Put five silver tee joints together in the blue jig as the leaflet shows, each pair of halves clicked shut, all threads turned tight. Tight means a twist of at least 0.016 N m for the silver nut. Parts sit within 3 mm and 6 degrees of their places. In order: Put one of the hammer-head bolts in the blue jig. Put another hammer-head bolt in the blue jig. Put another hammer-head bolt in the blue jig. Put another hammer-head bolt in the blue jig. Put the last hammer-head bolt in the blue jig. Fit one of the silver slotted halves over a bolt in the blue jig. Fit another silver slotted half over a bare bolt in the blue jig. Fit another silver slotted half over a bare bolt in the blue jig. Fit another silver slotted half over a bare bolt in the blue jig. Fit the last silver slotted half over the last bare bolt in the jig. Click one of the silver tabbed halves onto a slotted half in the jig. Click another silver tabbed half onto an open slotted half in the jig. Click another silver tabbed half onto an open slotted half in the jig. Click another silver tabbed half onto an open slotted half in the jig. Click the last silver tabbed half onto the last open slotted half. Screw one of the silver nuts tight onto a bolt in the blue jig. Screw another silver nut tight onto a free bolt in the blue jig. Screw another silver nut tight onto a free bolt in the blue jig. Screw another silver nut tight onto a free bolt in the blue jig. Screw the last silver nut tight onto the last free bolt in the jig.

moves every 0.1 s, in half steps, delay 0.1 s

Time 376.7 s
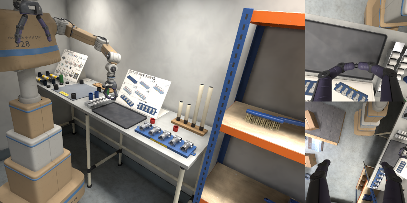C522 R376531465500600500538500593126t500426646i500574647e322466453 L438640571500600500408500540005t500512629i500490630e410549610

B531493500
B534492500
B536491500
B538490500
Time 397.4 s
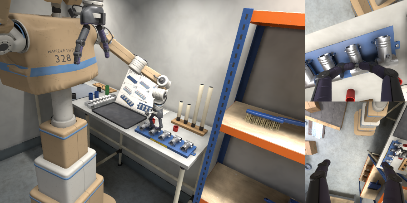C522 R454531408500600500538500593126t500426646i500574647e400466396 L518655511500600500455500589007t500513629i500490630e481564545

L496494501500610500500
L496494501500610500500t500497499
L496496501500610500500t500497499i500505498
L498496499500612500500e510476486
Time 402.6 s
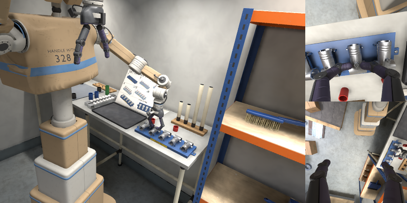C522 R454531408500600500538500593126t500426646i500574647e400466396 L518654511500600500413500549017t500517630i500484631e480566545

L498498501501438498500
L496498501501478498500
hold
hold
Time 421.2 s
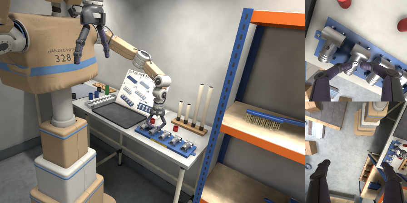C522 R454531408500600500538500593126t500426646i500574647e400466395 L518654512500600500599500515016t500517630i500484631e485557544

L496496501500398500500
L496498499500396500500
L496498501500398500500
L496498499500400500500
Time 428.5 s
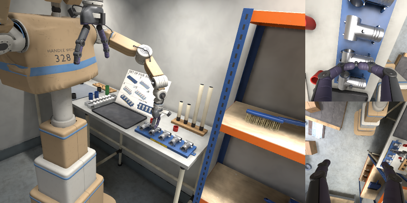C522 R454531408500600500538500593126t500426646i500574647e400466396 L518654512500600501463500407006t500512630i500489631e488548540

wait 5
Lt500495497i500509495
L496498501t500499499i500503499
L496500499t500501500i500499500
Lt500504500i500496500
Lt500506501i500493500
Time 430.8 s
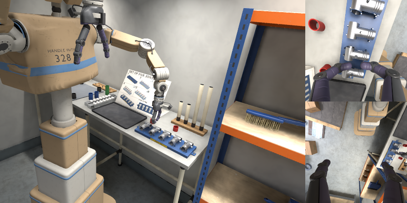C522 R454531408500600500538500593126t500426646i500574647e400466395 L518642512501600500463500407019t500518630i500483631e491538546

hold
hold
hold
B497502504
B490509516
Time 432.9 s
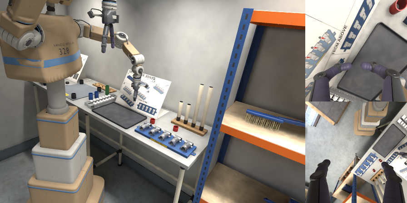C522 R453531467500600500505500600126t500426646i500574647e406466437 L479641586500600500496500400019t500518630i500483631e442538610

hold
hold
hold
L482486512500488500500
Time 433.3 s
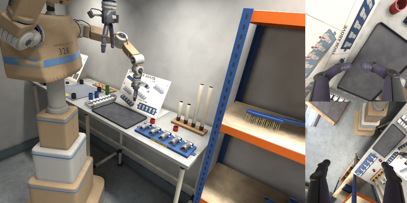C522 R453531467500600500505500600126t500426646i500574647e406466437 L479642586500600500495500400019t500518630i500483631e442538609

L464478525500472500500
L445484541500458500500
L429496553500448500500
L417500558500444500500
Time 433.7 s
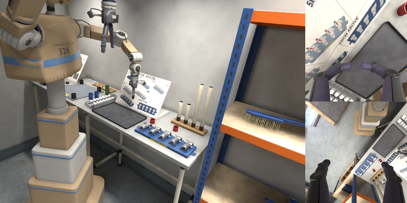C522 R453531467500600500505500600126t500426646i500574647e406466437 L471639593501600500519500402019t500518630i500483631e436537624

L413496561500444500500
L413488561499448502500
L410482562499452502500
L411480565501454502500
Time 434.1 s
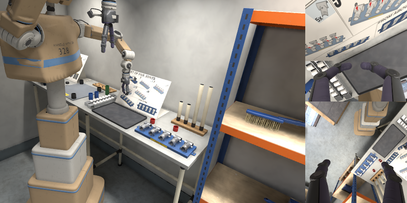C522 R453531467500600500505500600126t500426646i500574647e406466437 L453638606501600500556499417019t500518630i500483631e421536642

L417480566501454502500
L423484574499452502500
L428490580500450500500
L437496586500450500500
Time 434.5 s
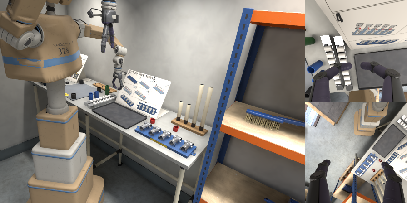C522 R453531467500600500505500600126t500426646i500574647e406466437 L435635622500600500582500443019t500518630i500483631e402533655

L444500588500450500500
L445504595499450502500
L448504591500456500500
L445504593502460501500
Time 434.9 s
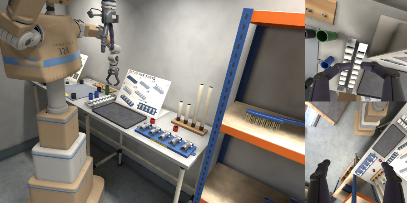C522 R453531467500600500505500600126t500426646i500574647e406466437 L423636642500600499597500476019t500518630i500483631e383530660

L443504592502464501500
L442504590500466500500
L440504589500468500500e456496500
L439506587502470501500e465500499
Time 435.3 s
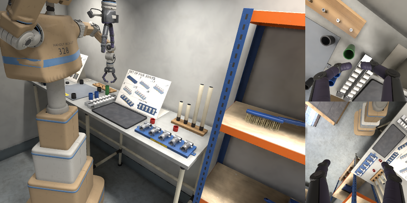C522 R453531467500600500505500600126t500426646i500574647e406466437 L411637662500600499600500503019t500518630i500483631e372528661

L441510587502472499500e478500498
L439516587502472499500e492504500
L440522583500474500500e513504499
L446534576500476500500e538510498
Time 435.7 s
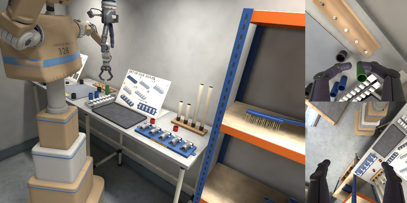C522 R453531467500600500505500600126t500426646i500574647e406466437 L399641682500600500597500524019t500518630i500483631e370529661

L452542568502480499500e554522498
L466546547504486499500e555534495
L478546525e548546491
L488536507
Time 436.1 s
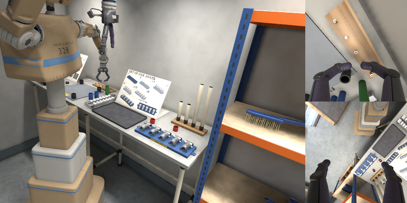C522 R453531467500600500505500600126t500426646i500574647e406466437 L390651695500600500593500536019t500518630i500483631e381535660

L492522498501498498500
L497510497
hold
hold
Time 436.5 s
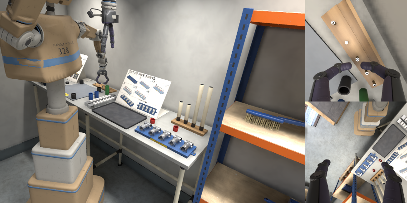C522 R453531467500600500505500600126t500426646i500574647e406466437 L389655696500600500593500537019t500518630i500483631e383539659

hold
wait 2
L499496496
hold
L499496496
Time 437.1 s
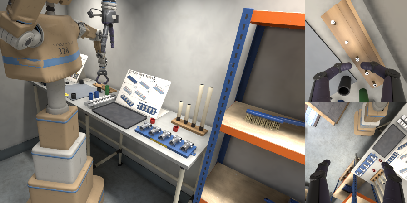C522 R453531467500600500505500600126t500426646i500574647e406466437 L389655695500600500593499537019t500518630i500483631e383539659

hold
hold
hold
L499506502
L501516504499500502500
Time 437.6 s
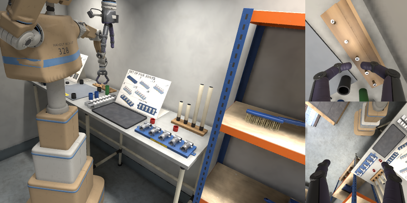C522 R453531467500600500505500600126t500426646i500574647e406466437 L390656696500600500593500537019t500518630i500483631e383540659

L501524502
L500526500
L498520499
L497510497
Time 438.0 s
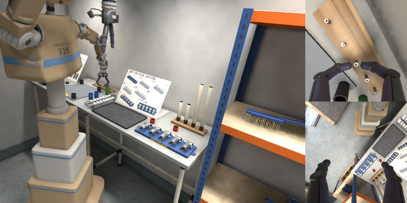C522 R453531467500600500505500600126t500426646i500574647e406466437 L390662697499600499593501537019t500518630i500483631e386548657

Le492508500
hold
hold
hold
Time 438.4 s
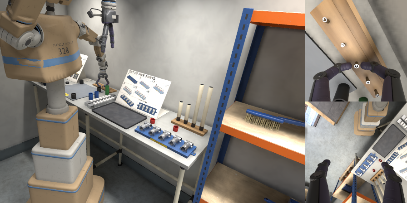C522 R453531467500600500505500600126t500426646i500574647e406466437 L390662696500600500593500537019t500518630i500483631e384548657

L501498498t500494500i500505500
hold
Li500505500
Lt500497500i500505500
L498494499t500497500i500505500
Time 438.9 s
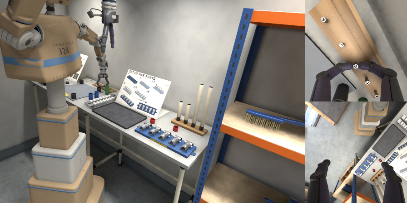C522 R453531467500600500505500600126t500426646i500574647e406466437 L390663696500600500593501537008t500512630i500487631e385549657

L499492498t500501499i500502499
L499492498t500499498i500504497
Lt500497497i500507495
Lt500496497
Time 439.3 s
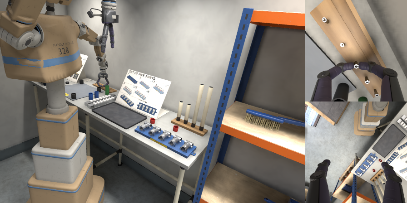C522 R453531467500600500505500600126t500426646i500574647e406466437 L390662697499600500593501537006t500512629i500489630e384548657

Lt500495498i500507497
L499494498
L499484498
L499468496
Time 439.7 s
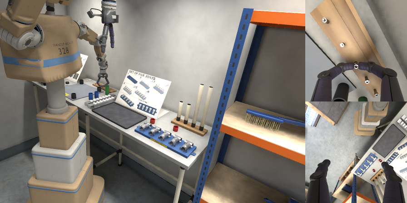C522 R453531467500600500505500600126t500426646i500574647e406466437 L390661697500600500593500537005t500511629i500489630e384547657

L503450490501496498500i500508496
L509436482500492500500
L521432460500480500500
L534430437498470499500
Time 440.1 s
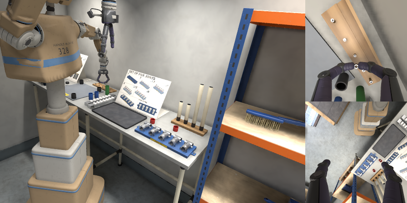C522 R453531467500600500505500600126t500426646i500574647e406466437 L393649693501600501590499544005t500512630i500490630e378532661

L544442423498462501500
L551456414498456501500
L556468410499452502500
L557474408499450502500
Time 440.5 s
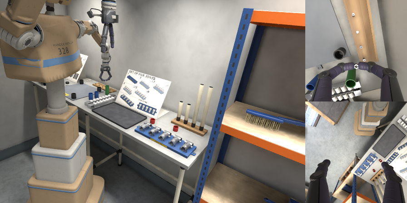C522 R453531467500600500505500600126t500426646i500574647e406466437 L404640675500600501572499570005t500512630i500490630e372526661

L555480407498448499500
L555484407498446499500
L553486405500444500500
L551488406500444500500
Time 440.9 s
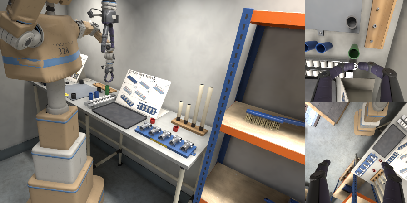C522 R453531467500600500505500600126t500426646i500574647e406466437 L416637656500600501539499592005t500512630i500490630e377528661

L552492402498442499500
L550494404498442499500
L550498404500442500500
L550500404500444500500
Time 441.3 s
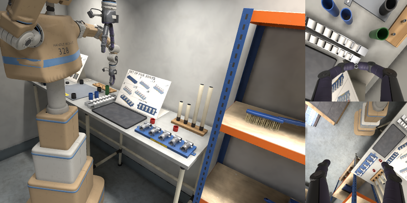C522 R453531467500600500505500600126t500426646i500574647e406466437 L427636635501600500498500600005t500512630i500490630e390534659

L550500404499448502500
L550500404499452502500
L550502404500454500500e591524450
L547504405500454500500
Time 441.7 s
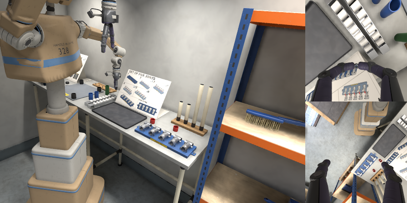C522 R453531467500600500505500600126t500426646i500574647e406466437 L438637615500600500462500593005t500512630i500490630e409541650

L548504401501454498500
L546504403501456498500
L546502403500456500500e574518421
L544502402500456500500e574502415
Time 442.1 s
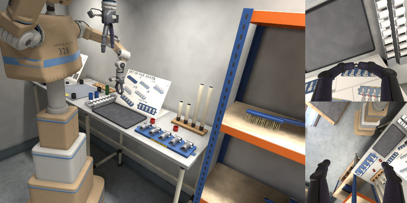C522 R453531467500600500505500600126t500426646i500574647e406466437 L449638593500600500433500575005t500512630i500490630e426546635

L543502404501456498500e564500412
L544502402501454498500e555504405
L539502403500454500500e548500403
L540500401501452498500
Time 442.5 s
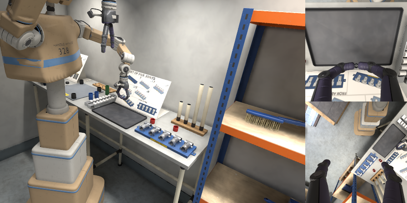C522 R453531467500600500505500600126t500426646i500574647e406466437 L459640572499600500412499548005t500512630i500490630e438546614

L537498404501454498500
L531500411499458498500
L525498426499462498500
L520498443501470498500
